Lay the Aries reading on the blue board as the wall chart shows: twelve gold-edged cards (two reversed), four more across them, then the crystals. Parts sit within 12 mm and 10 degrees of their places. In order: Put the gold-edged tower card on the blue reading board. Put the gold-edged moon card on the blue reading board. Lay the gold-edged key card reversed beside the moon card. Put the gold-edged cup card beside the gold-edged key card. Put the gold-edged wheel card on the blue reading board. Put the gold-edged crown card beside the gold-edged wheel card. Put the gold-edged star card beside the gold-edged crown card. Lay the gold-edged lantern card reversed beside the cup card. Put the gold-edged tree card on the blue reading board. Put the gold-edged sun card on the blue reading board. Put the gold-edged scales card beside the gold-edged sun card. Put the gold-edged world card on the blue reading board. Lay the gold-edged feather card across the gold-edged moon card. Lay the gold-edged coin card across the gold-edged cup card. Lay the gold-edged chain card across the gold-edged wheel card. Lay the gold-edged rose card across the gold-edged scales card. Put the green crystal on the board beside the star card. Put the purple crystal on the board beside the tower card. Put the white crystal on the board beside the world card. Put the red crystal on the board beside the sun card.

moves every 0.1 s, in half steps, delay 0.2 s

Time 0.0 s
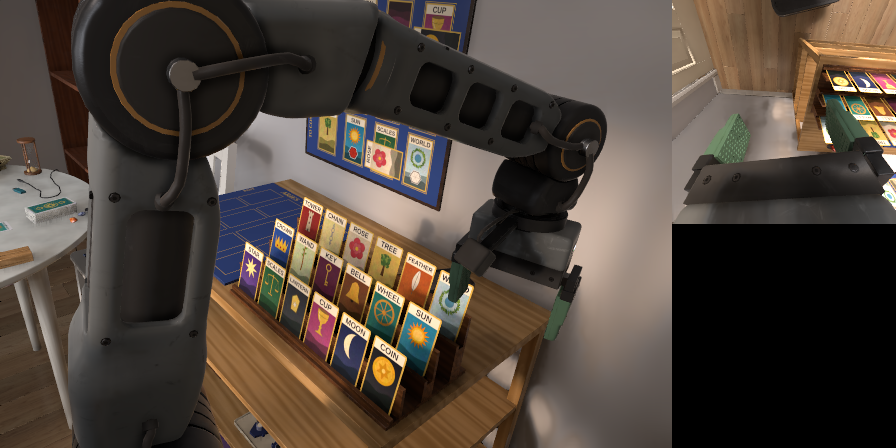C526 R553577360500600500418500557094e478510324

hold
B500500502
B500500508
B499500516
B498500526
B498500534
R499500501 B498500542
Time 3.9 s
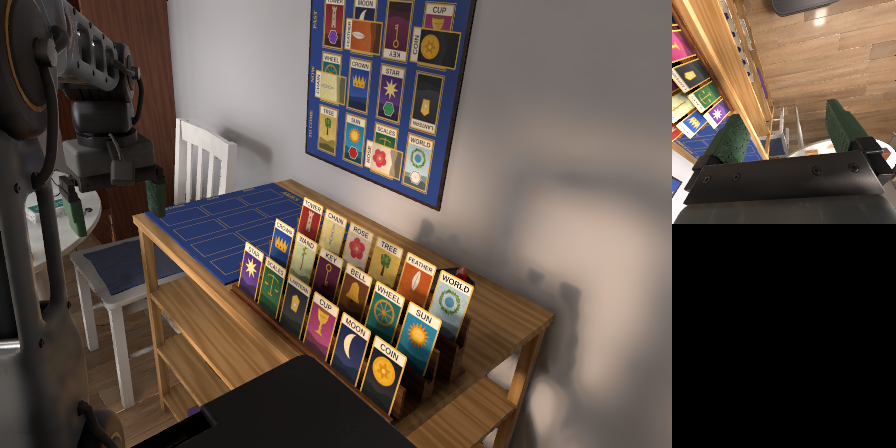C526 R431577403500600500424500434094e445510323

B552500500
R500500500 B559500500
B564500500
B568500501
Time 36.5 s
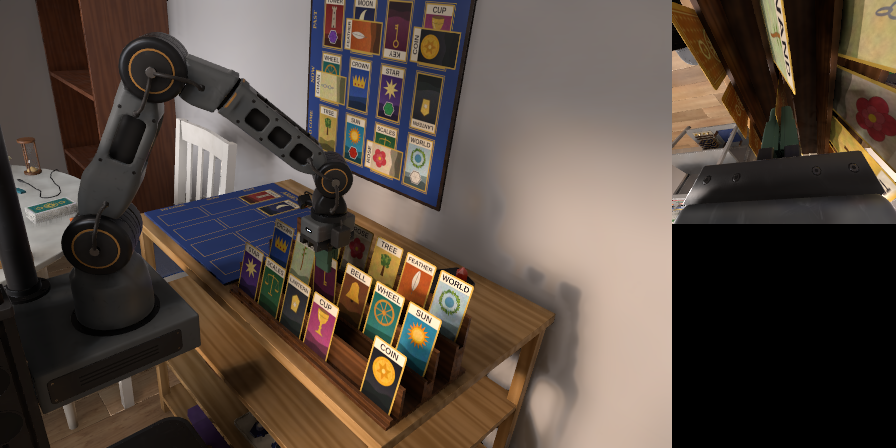C526 R504626459500600500576500566000e433531448

R500478500
R500452500
R499422501
R499406501
R500392506500498500500
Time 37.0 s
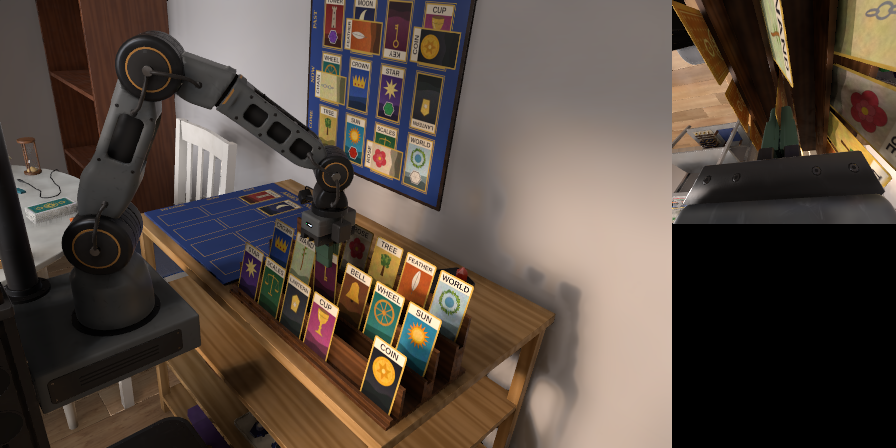C526 R504620459500600500576500566000e429530448

R498390510500496500500
R497404527499488501500
R493424546497478503500
R490444576496462504500
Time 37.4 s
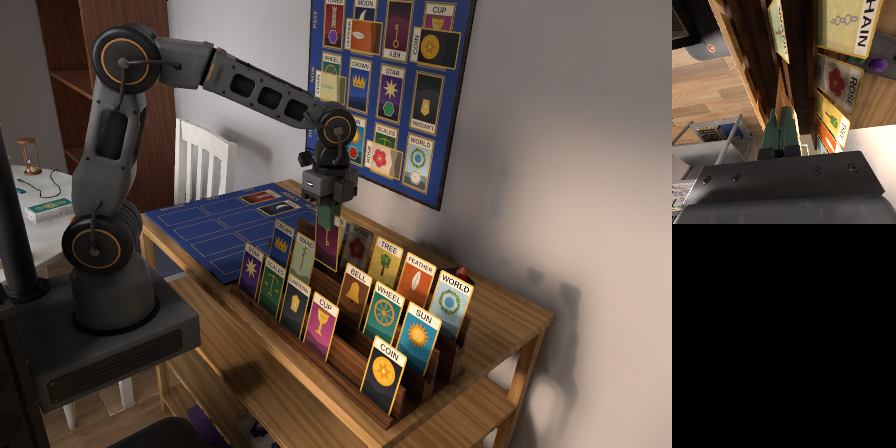C526 R504598461500600500574500567000e422528447

R488456597496446504500
R489468604494436505500
R489476599493432504500
R489484593493430504500
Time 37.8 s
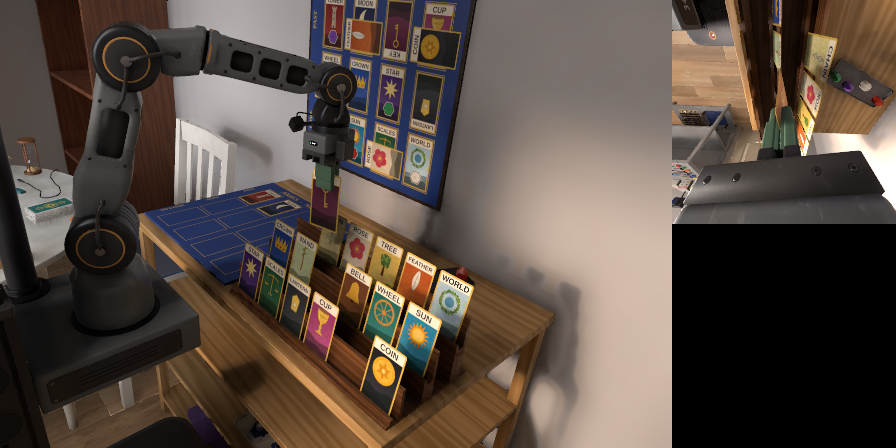C526 R502586477498600496550504586000e424528451

R489492590491428502500
R491502586493428501500
R493512582493430498500
R493524576493432498500
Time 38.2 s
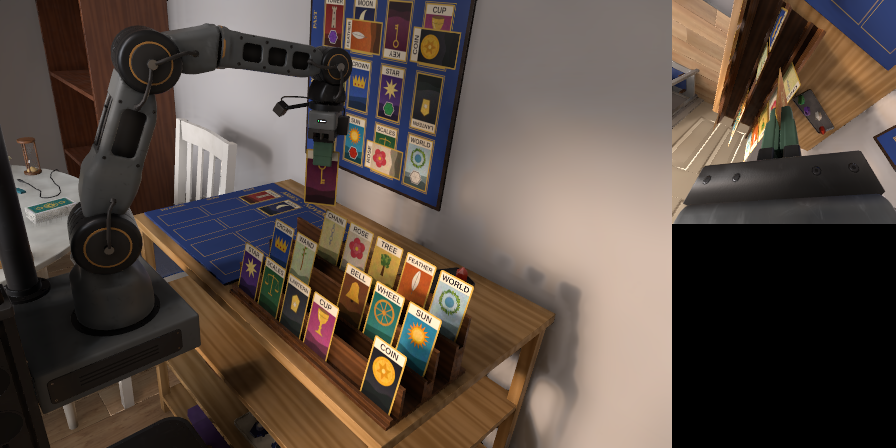C526 R500584497500599489502511599000e428531459

R494536578493430498500
R494542578493430498500
R493544576493430495500
R493544576495430494500
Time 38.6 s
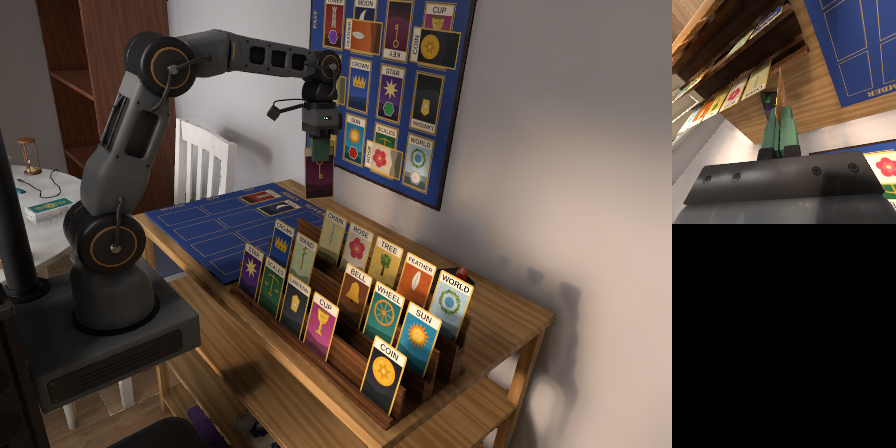C526 R499589513507599485453516587000e430534467

R494544578495430494500
R494546580496428493500
R494546580496430493500
R493546582499430493500
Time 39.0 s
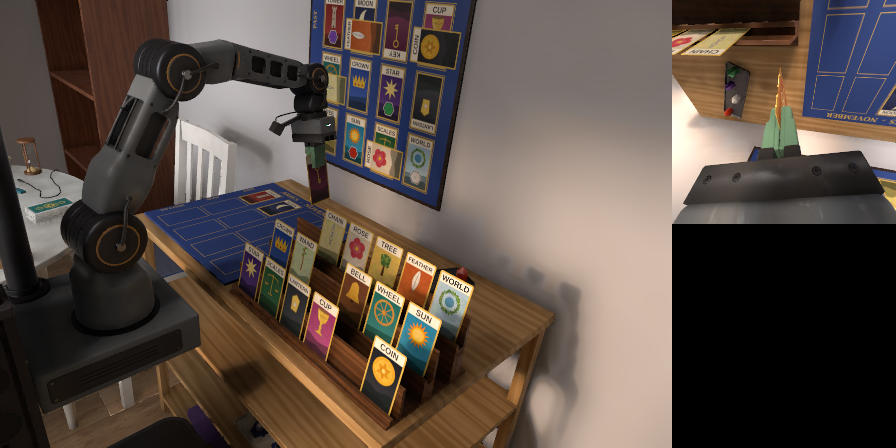C526 R497597527517598486421521558000e431536473

R492548585499430493500
R491550589500430492500
R492552593500430492500
R490556600503430492500
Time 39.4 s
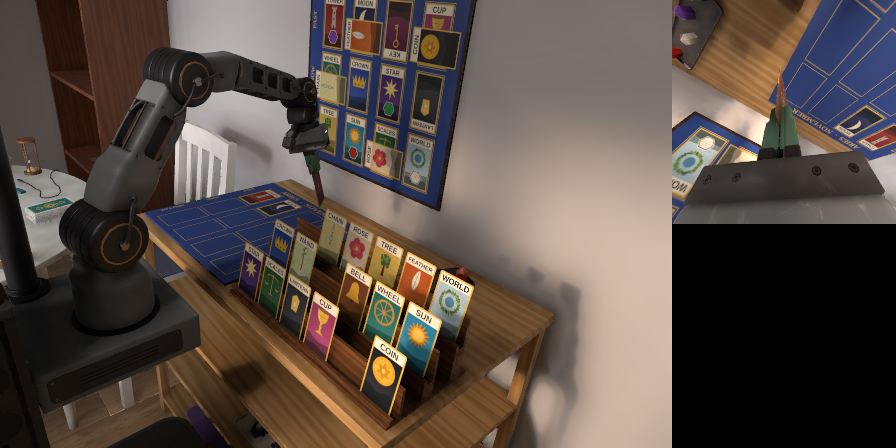C526 R495609547527596497404527506000e432542483

R489560604503430492500
R487562606505436493500
R489562599504446496500
R491562577504462496500
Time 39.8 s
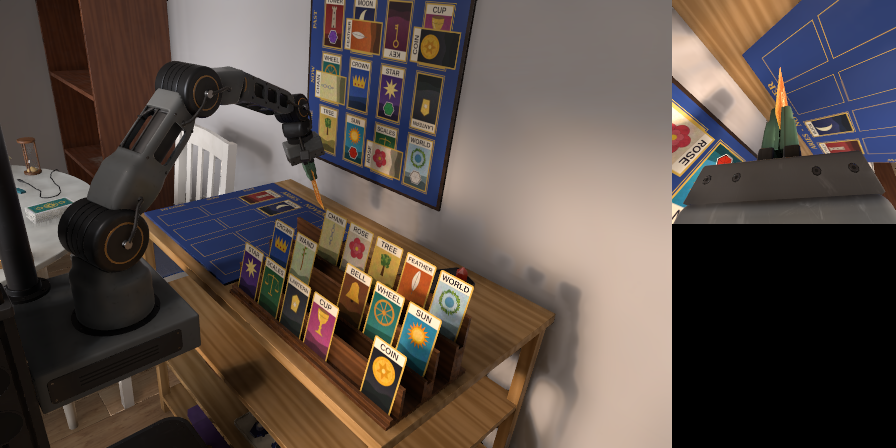C526 R493620567530594513415533459000e435551493

R494560554503476497500
R497550530501486499500
R499538517
R500518506503498500500
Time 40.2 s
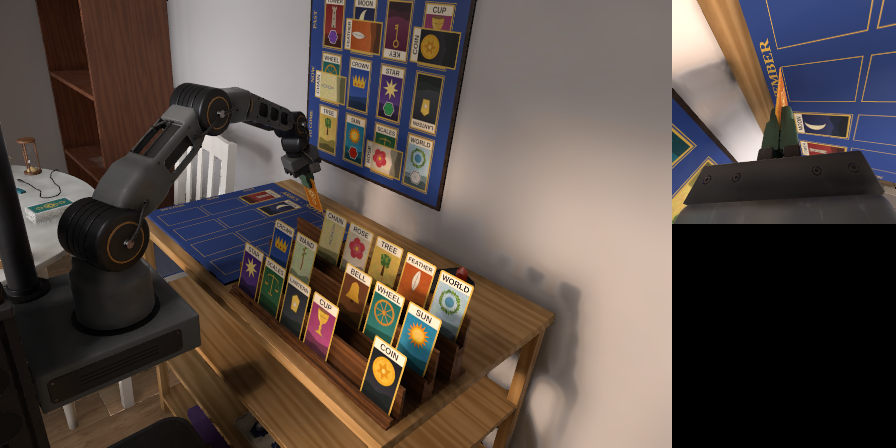C526 R491633582528594522428535440000e437562501

hold
R501500499
hold
R500500500500500500540
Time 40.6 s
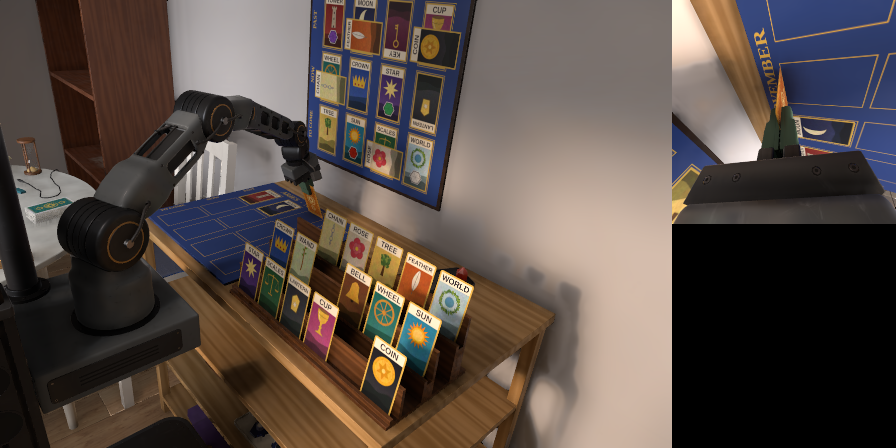C526 R491637583528593523430536439000e437563502

R499502499501500499540
R497502497503500495540
R495502497506500492540
R493502495507500493540
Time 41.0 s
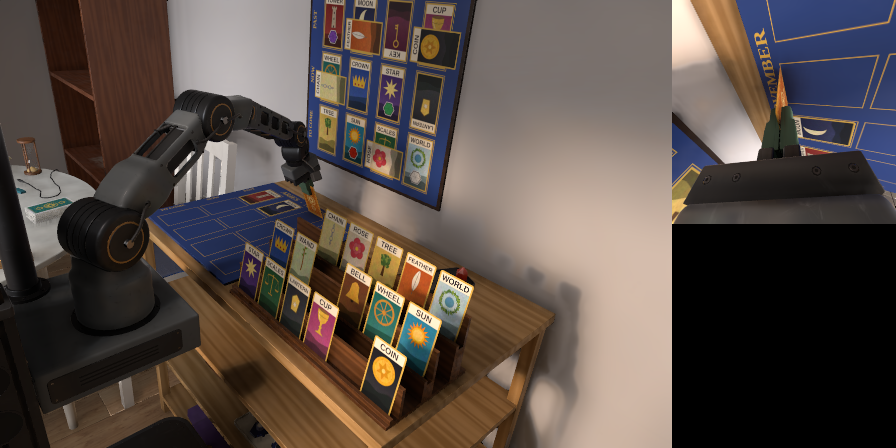C526 R491637583529593524430538439000e437562501

R492502494504500496540
R492502491501500499540
R488504489500500500540
R485508486500500500540
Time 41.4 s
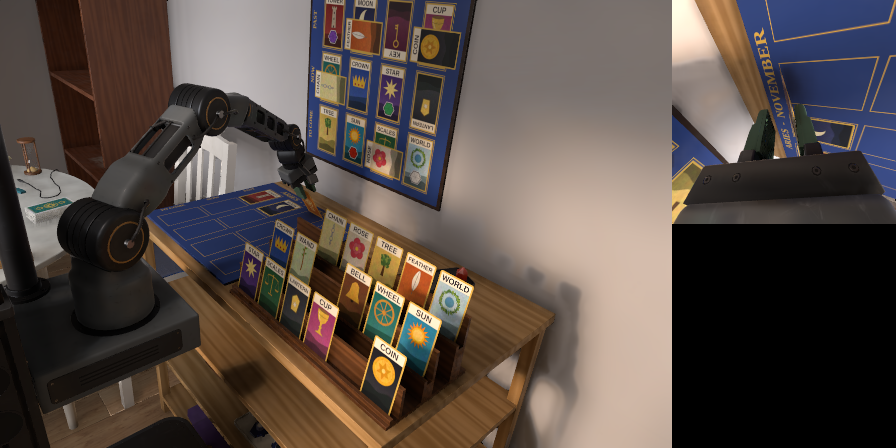C526 R489638582532591527432542441036e435559500

R484514485500500500540
R484518485500500500540
R484522485
R485526486
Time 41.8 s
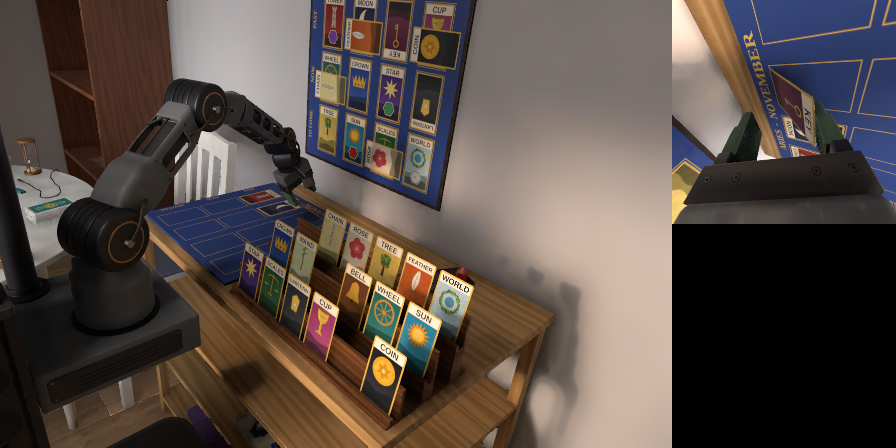C526 R486640579532591528432542441072e433556499

R487532488
R488532489
R489520491
R491504492
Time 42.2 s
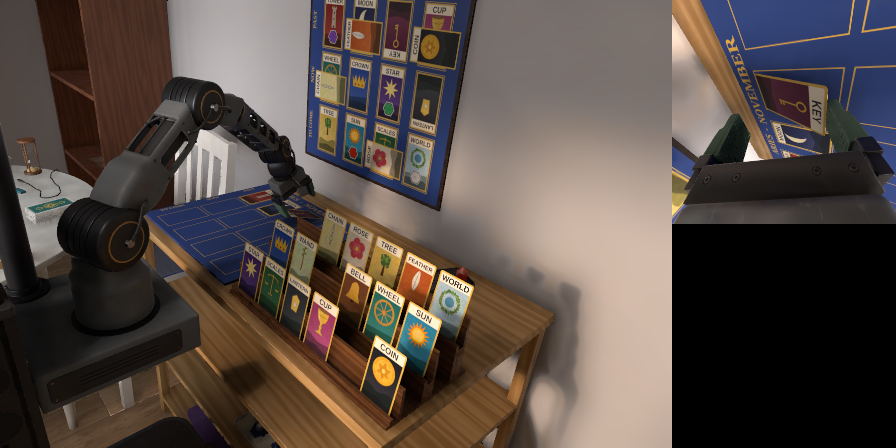C526 R483646576532591528432542441094e433556499

hold
hold
R500500500
hold
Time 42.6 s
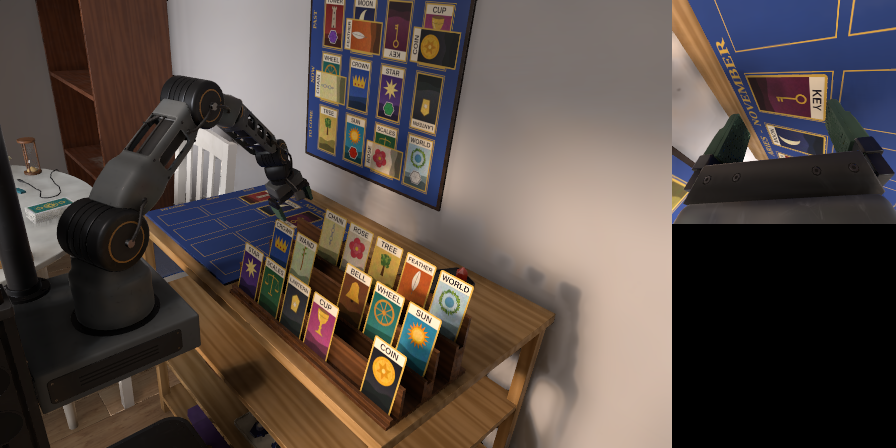C526 R482647576532591528432542441094e432555498

R500496497500502500466
R504484483499506501500
R506470462499512501500
R511454437499524501500
R515446414497536503500
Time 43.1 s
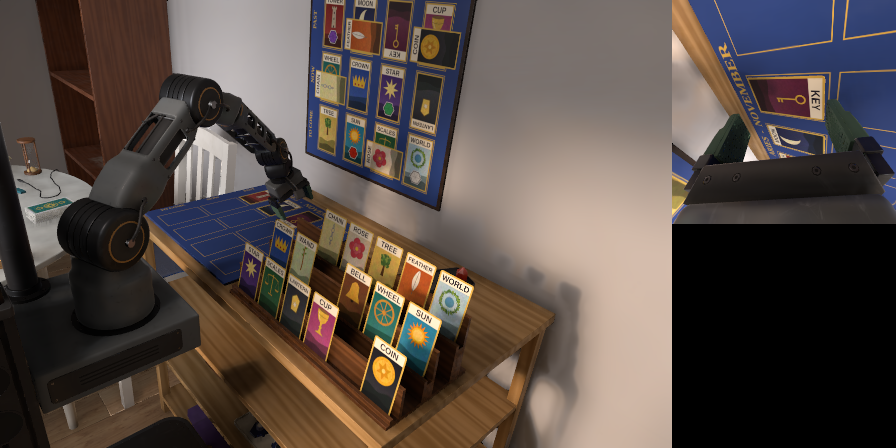C526 R482644572533591526429542443094e432552496

R520440393495550507500
R522440381495562510500
R521438377497570511500
R518442382498572510500
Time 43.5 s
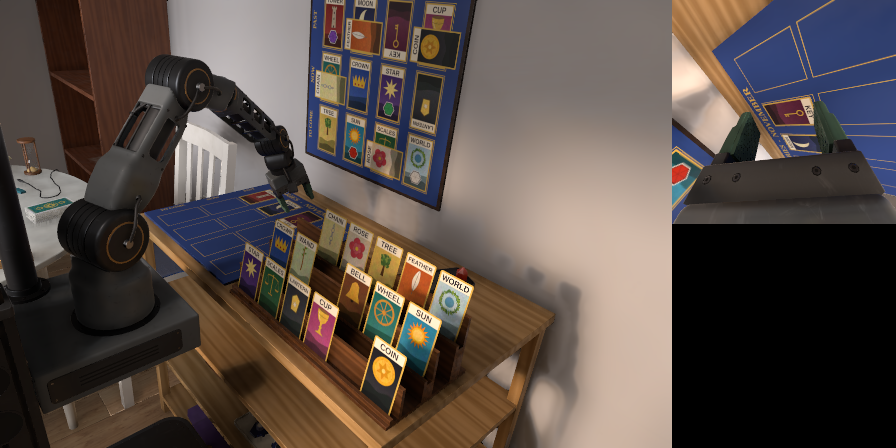C526 R486632552535593512413538469060e429541484

R516444389498572510500
R514448393499572511500
R514450399501574510500
R515450400501574510500
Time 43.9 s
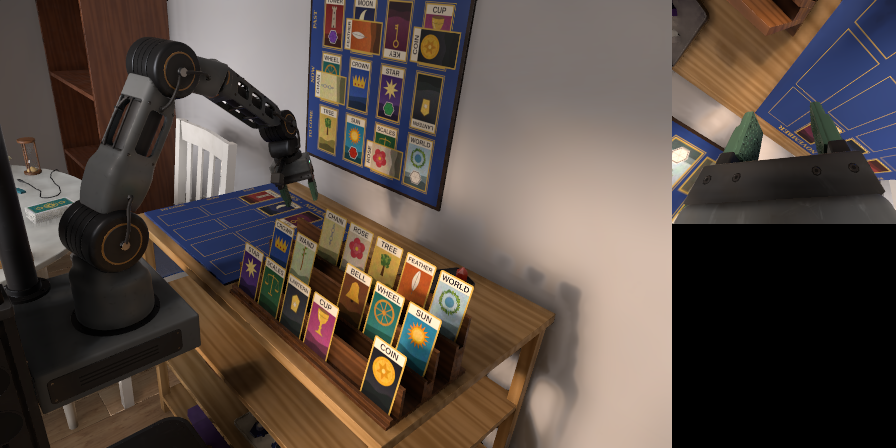C526 R489620529530595495406531516060e427534472

R514454404504574510500
R512458406505572509500
R512468409505572509500
R512480409507572507500
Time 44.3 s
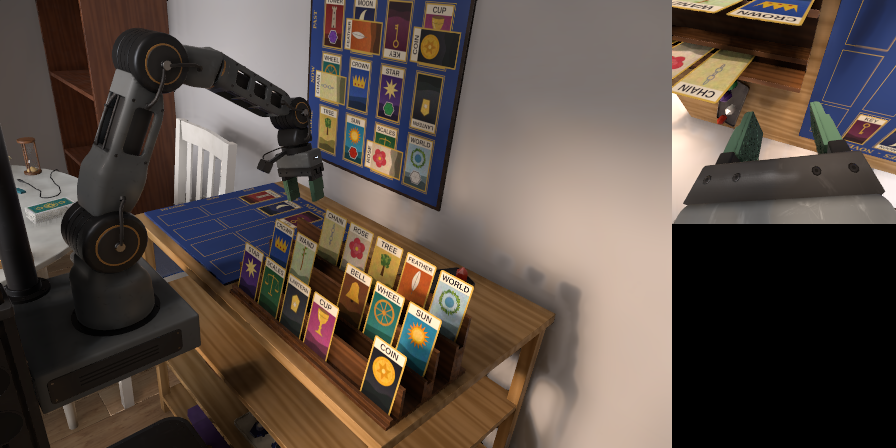C526 R492610508519597485425524562060e425531462

R513494410508572506500
R512502409507572505500
R513508410508572503500
R513510410510570502500
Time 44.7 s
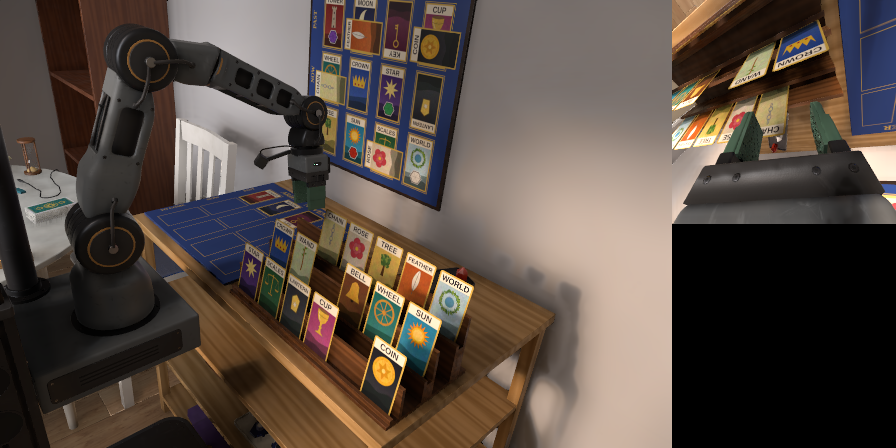C526 R495608489506599484466517592060e424529456

R515512406508570500500
R517512402508572500500
R517512396509572498500
R519514392510570496500
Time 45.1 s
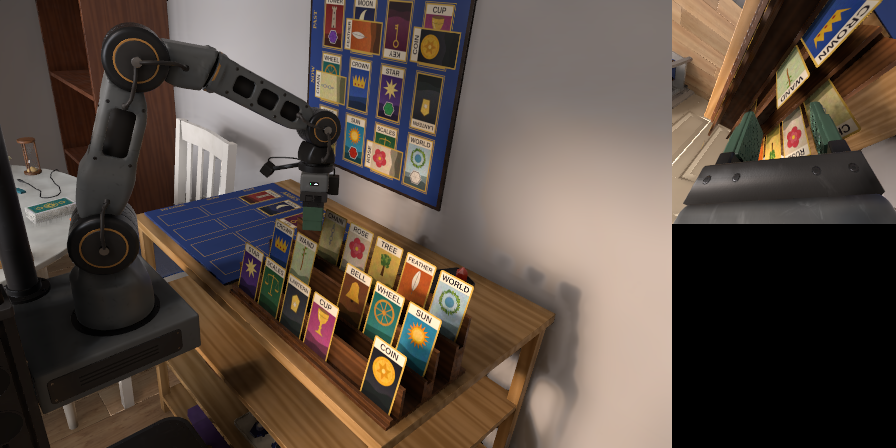C526 R498611470498600490516510598060e424528450

R520516388507566496500
R522522386506562495500
R518530400504550496500
R513536419503536497500
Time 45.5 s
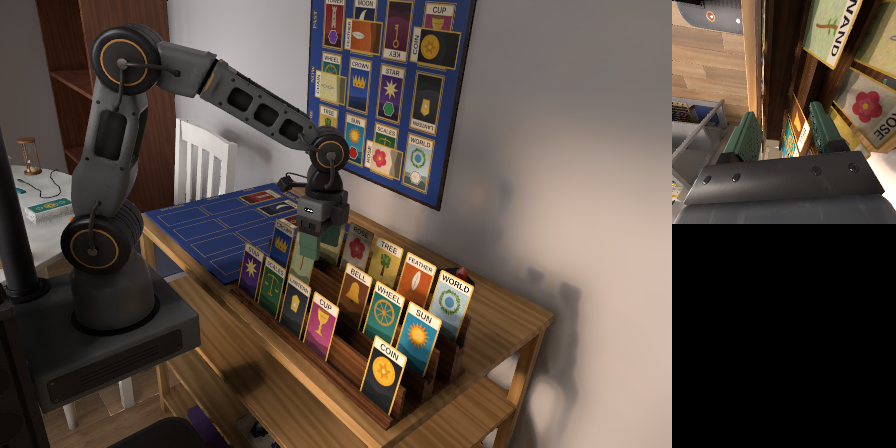C526 R502614447498600498560503580060e426528445

R510538442500524497500
R508534464500514497500
R504520483
hold
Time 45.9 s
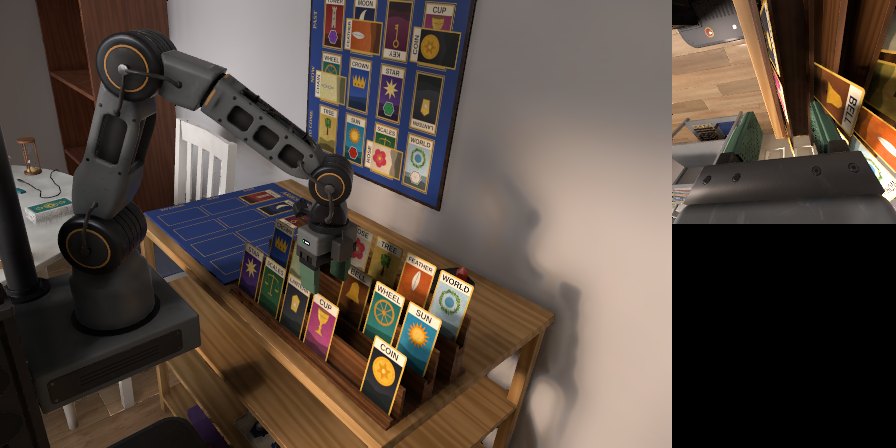C526 R504621434500600500575500566060e430530441

R500500500
hold
R501504501500500500460
R501526501500500500460
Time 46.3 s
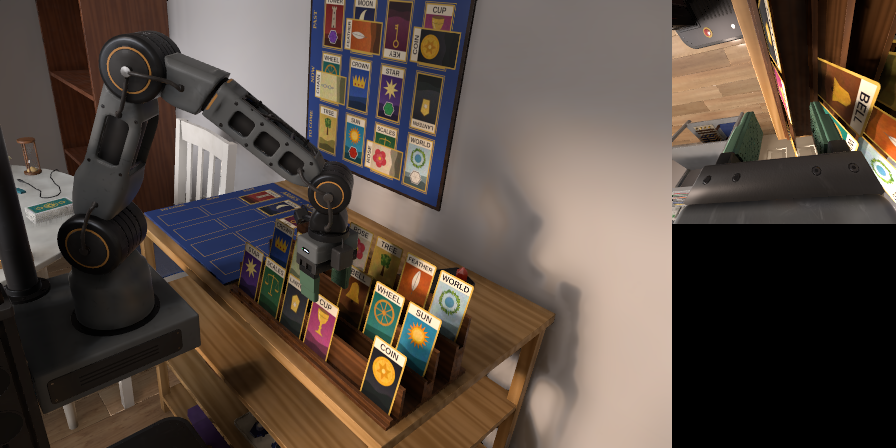C526 R504622433500600500575500566060e431530441

R500548500500500500460
R497556497
R493550495500500500460
R492534494500500500460
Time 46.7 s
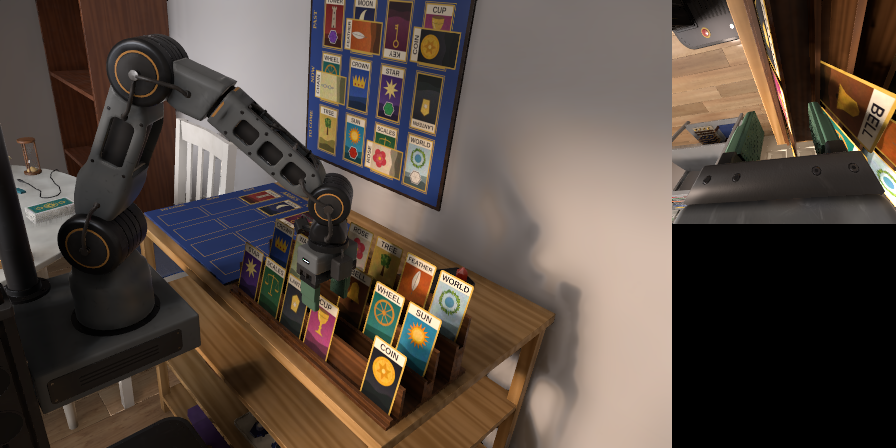C526 R504630433500600500575500566048e435532440

R491518492500500500461
R493506493
R496500496
hold
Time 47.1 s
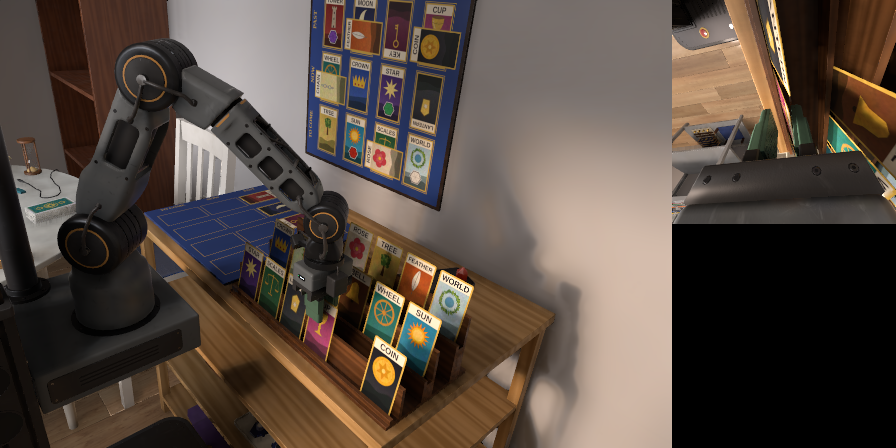C526 R502635431500600500575500566012e436532440

R499500499
hold
hold
R500478500
R499452501
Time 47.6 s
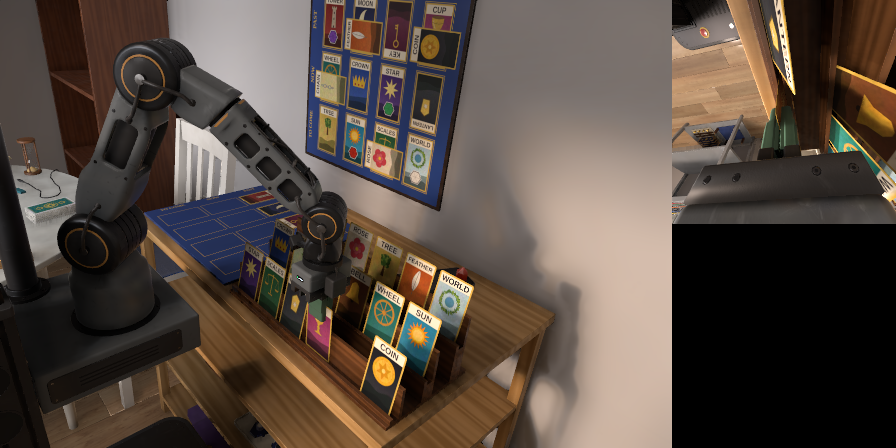C526 R502635431500600500575500566000e436532440

R499422501
R499404501
R498394504
R495394510
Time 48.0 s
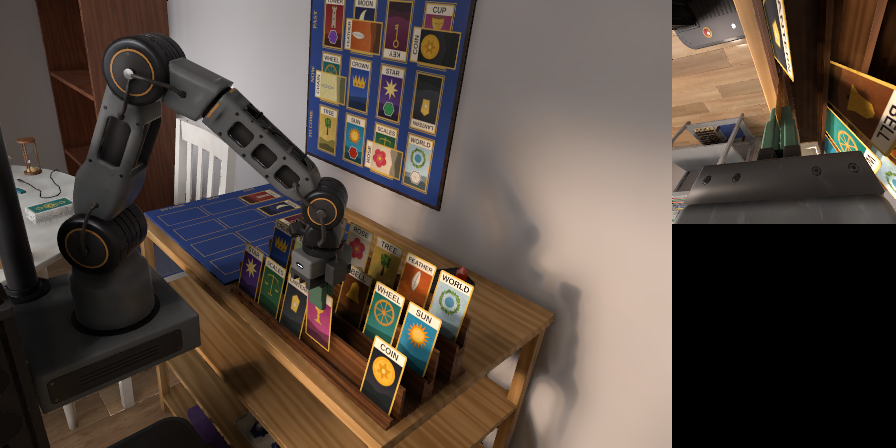C526 R502624431500600500575500566000e428529441

R489410526499500501500
R479430548
R469452579498500504500
R463466603497500505500
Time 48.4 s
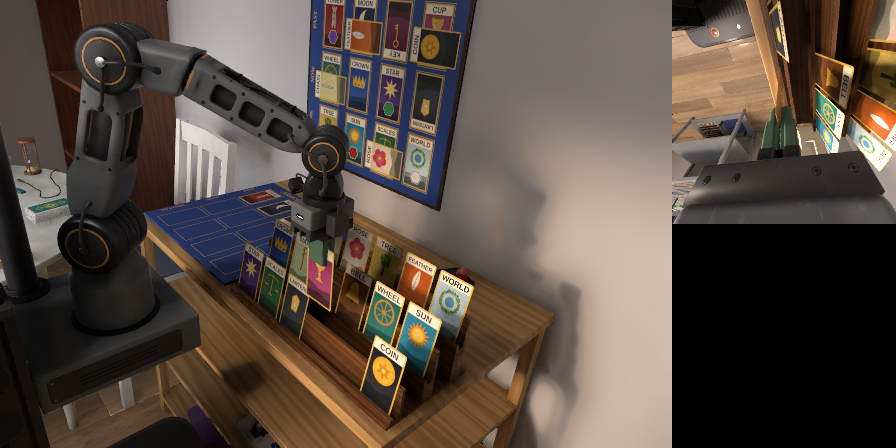C526 R500603435500600499575501566000e419527443

R464474618497500505500
R466478627497500505500
R471480633495500507500
R478484638495500507500
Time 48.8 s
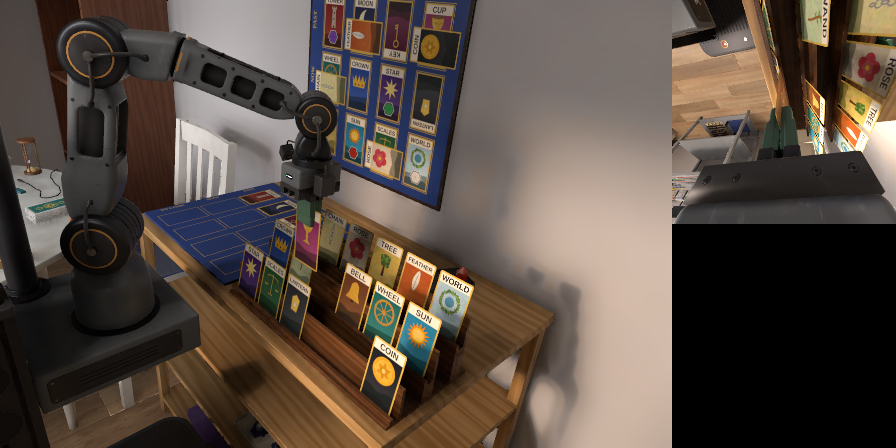C526 R493596456497600497575504566000e413526445

R485490639495500507500
R490496638495500507500
R497504640497502505500
R502510640497502505500
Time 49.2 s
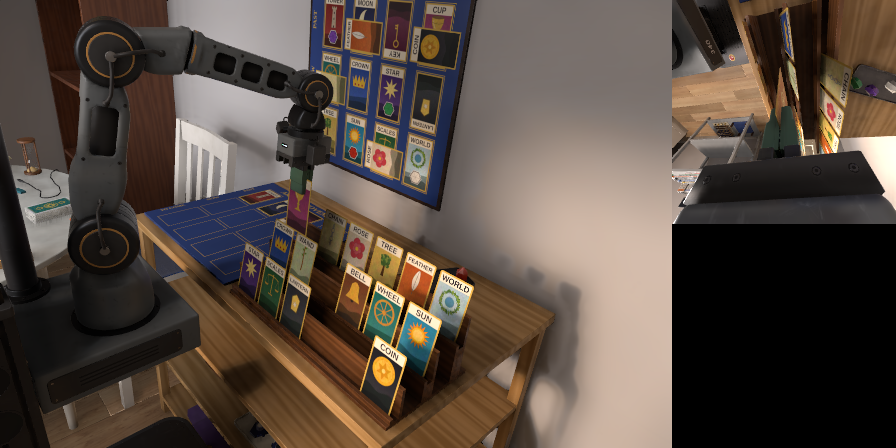C526 R489593484493599492575510565000e419527452

R506518639498500507500
R510526634498500507500
R510548622498500504500
R512570613
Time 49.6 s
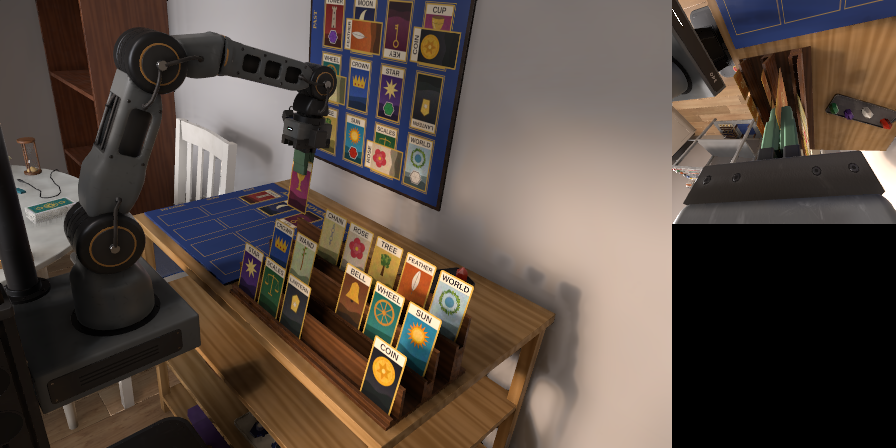C526 R489595513488599490575516565000e431534467

R514592600499500501500
R515604591500500503500
R515606583500500503500
R514600573
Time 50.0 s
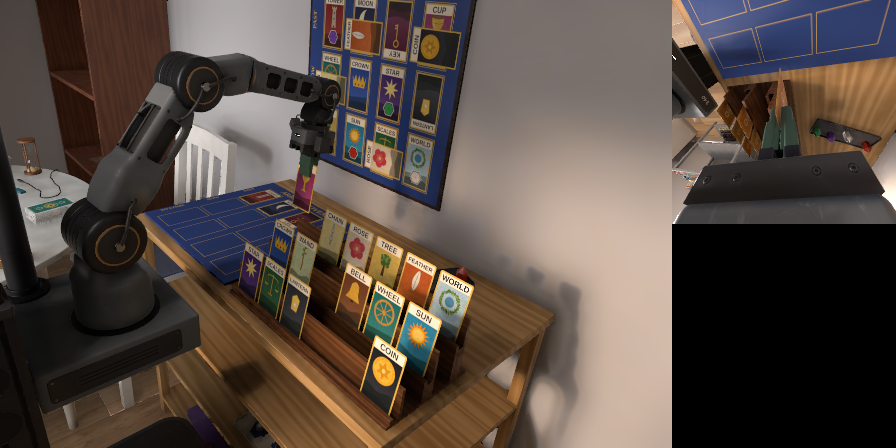C526 R492609535487598487575518564000e441547483

R512590556
R508578539
R506560522
R505544512500500500500
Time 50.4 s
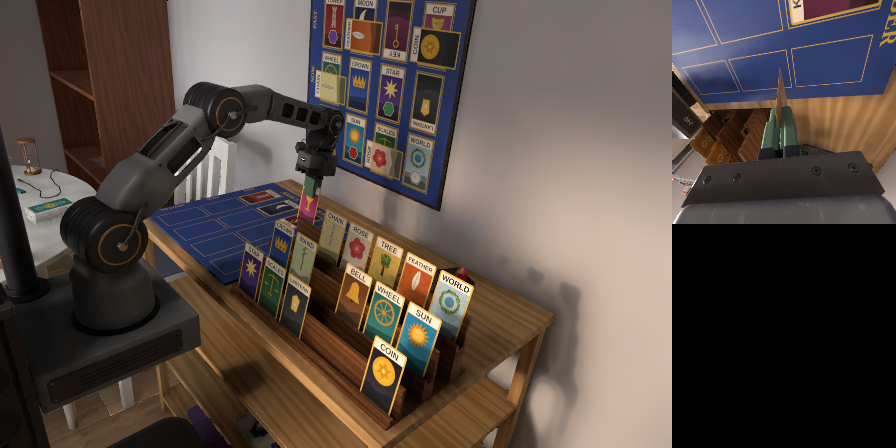C526 R494628548486598487574519564000e447561493

R503524506
hold
hold
hold
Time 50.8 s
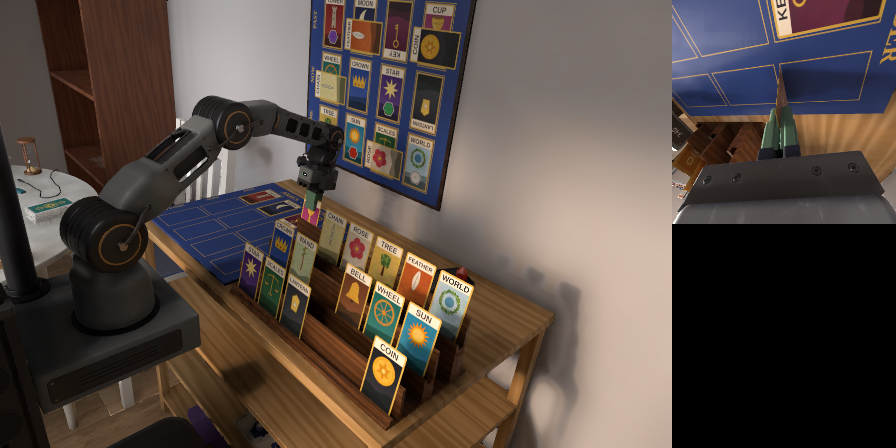C526 R494636551485598487574520564000e448564495

R501502501499500501540
R503502503497500505540
R505502506494500508540
R508502506494500508540
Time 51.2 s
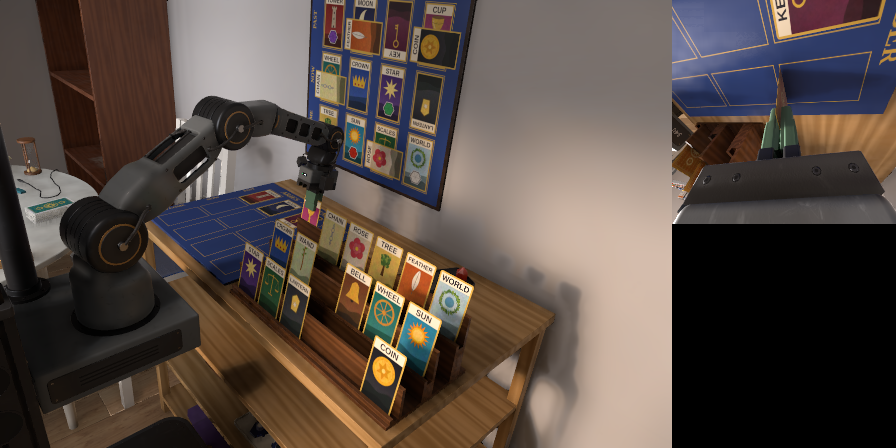C526 R494636551485598486574520564000e449566496

R509502508499500501540
R511500509505500493540
R515502514508500491540
R519506515508500491540
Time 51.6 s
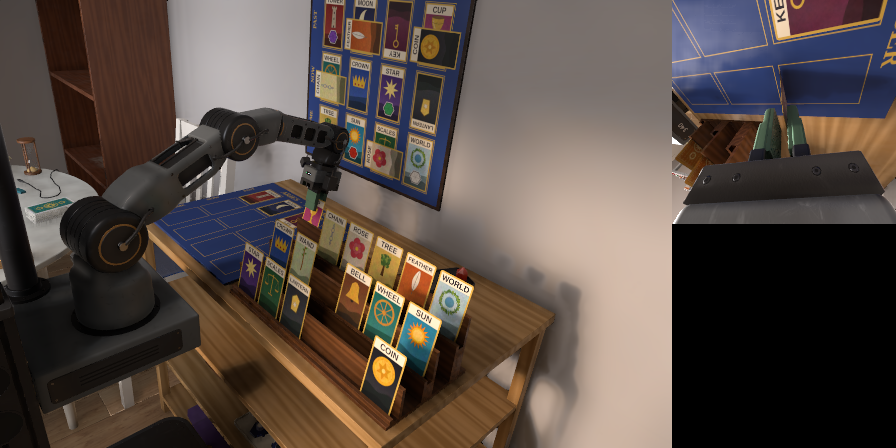C526 R496636552482597484573524563021e450570498

R522512518508500491540
R520514517509500492540
R519520515509500492540
R516522512508500491533
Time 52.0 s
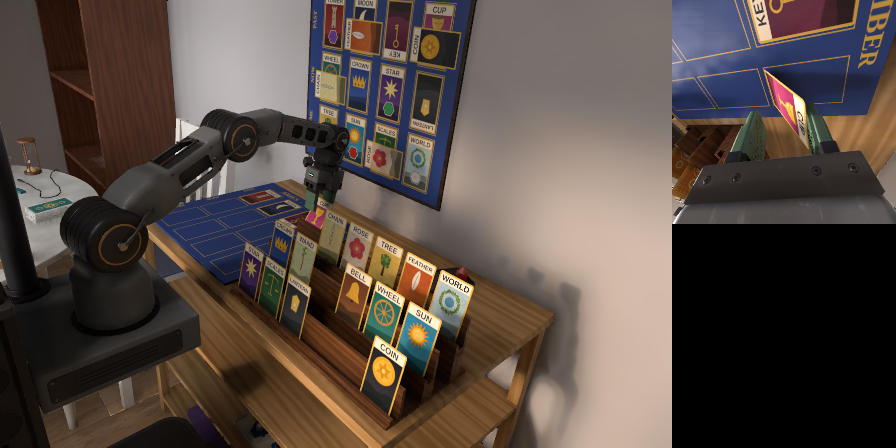C526 R500638556489599490575515565057e451572498

R512514511505500493500
R508502509
hold
hold
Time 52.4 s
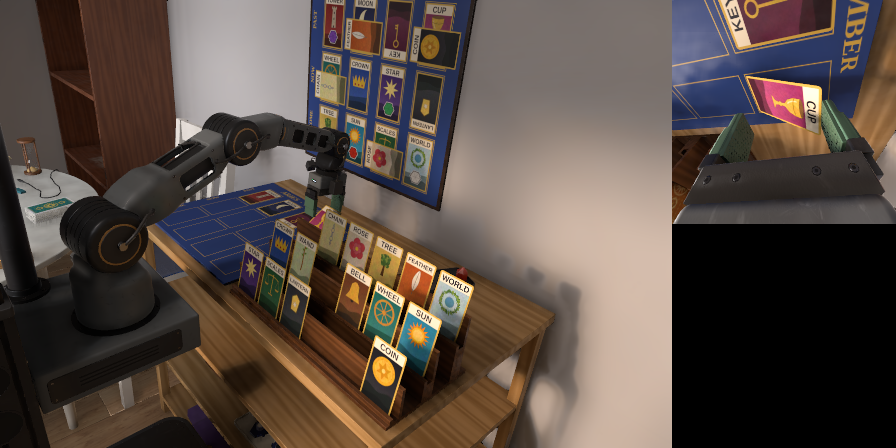C526 R503641558493600494575509565093e452574499

hold
R505484485500500500466
R510466467
R513448443
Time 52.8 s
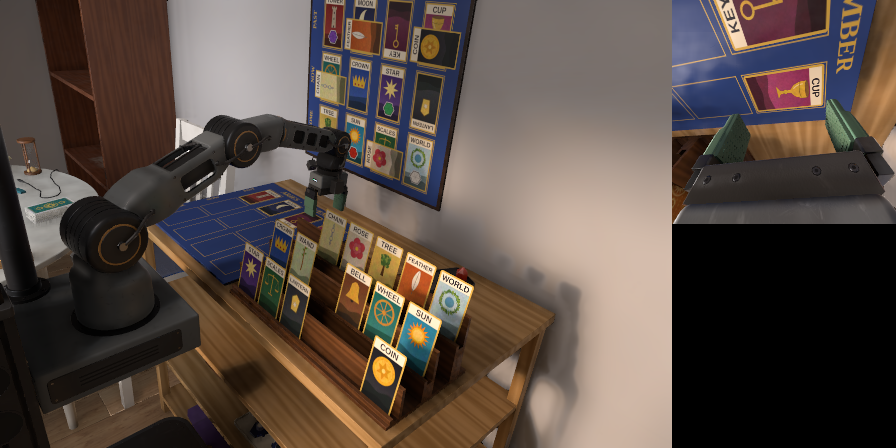C526 R503641559493600494575509565094e452574498

R517442426501500499500
R521432406
R524428392
R525426387500500500500
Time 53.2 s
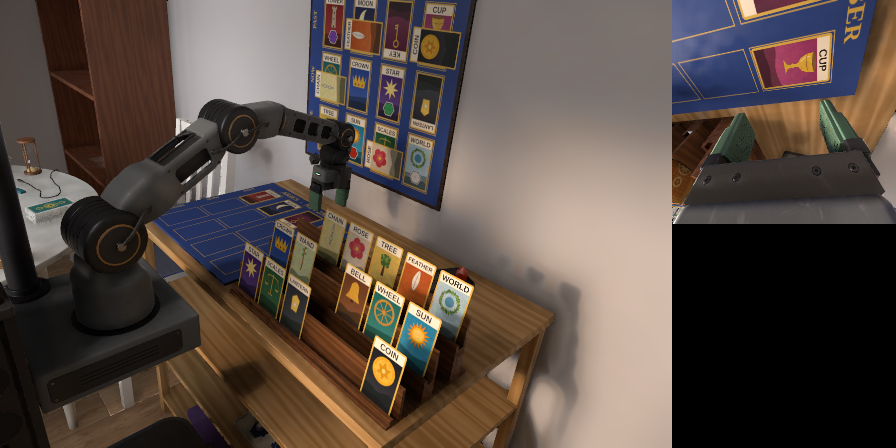C526 R507630546494600495575508565072e450559488

R526428385501500499500
R525430384
R526436380500500497500
R528454375
